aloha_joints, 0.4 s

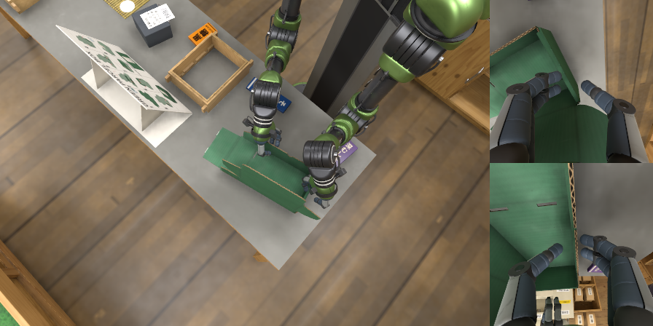R joints -43 8 112 6 -76 -155, 399 159 68, -18 32 -93, -89 -45 2, 26, tips 0 -22 145, 12 21 146, -12 21 146. L joints 15 -1 134 -41 -111 -132, 383 375 115, 0 0 -100, 6 100 0, 29, tips 0 24 146, 12 -23 147, -12 -23 147. Torso joints 567. Base. Camera 727 406 1167, -19 -22 -96, -84 53 5
[0.268, -0.015, 2.335, -0.717, -1.946, -2.299, 0.23, 0.000, 0.024, 0.146, 0.012, -0.023, 0.147, -0.012, -0.023, 0.147, -0.751, 0.133, 1.950, 0.099, -1.327, -2.706, 0.21, 0.000, -0.022, 0.145, 0.012, 0.021, 0.146, -0.012, 0.021, 0.146, 0.567, 0.000, 0.000, 0.000]

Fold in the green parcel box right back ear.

[0.268, -0.016, 2.335, -0.717, -1.945, -2.298, 0.24, 0.000, 0.024, 0.146, 0.012, -0.023, 0.147, -0.012, -0.023, 0.147, -0.743, 0.153, 2.053, 0.087, -1.415, -2.694, 0.20, 0.000, -0.022, 0.145, 0.012, 0.021, 0.146, -0.012, 0.022, 0.147, 0.567, 0.000, 0.000, 0.000]
